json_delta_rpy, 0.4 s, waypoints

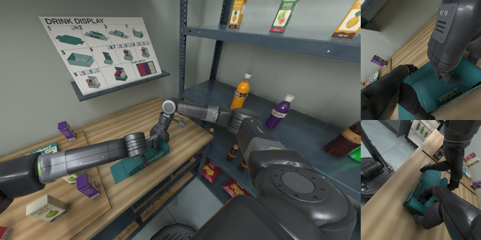R 450 -198 32, 1 -17 -99, -7 98 -17, 36, tips 15 25 124, 24 75 125, 6 75 125, -10 40 66, -21 39 59. L 454 -75 38, -1 0 -100, -100 -6 1, 96, tips 15 21 118, 21 -115 119, 4 -115 120, -12 -117 116, -28 -112 97. Base. Head -34 40. Camera 78 -49 548, 62 -43 -66, -56 -83 2

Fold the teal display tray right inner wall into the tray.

{"right": {"position": {"x": -0.1, "y": -4.7, "z": -2.1}, "rotation": {"roll": 1.7, "pitch": 0.1, "yaw": 0.0}, "grip": 0.33, "thumb": {"thumb_x": 0.1, "thumb_y": 4.5, "thumb_z": 0.0}, "index": {"index_x": -0.1, "index_y": 0.7, "index_z": 0.0}, "middle": {"middle_x": 0.9, "middle_y": 0.0, "middle_z": 0.0}, "ring": {"ring_x": 0.0, "ring_y": 0.1, "ring_z": 0.1}, "little": {"little_x": 0.2, "little_y": 0.0, "little_z": 0.0}}, "left": {"position": {"x": -0.2, "y": -0.5, "z": 0.3}, "thumb": {"thumb_x": -0.2, "thumb_y": 0.1, "thumb_z": -0.1}, "index": {"index_x": 0.0, "index_y": -0.9, "index_z": -0.1}, "middle": {"middle_x": 0.0, "middle_y": 0.2, "middle_z": 0.2}, "ring": {"ring_x": -0.1, "ring_y": 0.2, "ring_z": 0.1}, "little": {"little_x": -0.4, "little_y": -1.8, "little_z": -1.6}}, "base": {"forward": 0.1, "left": 0.4, "turn_left": 0.0}}
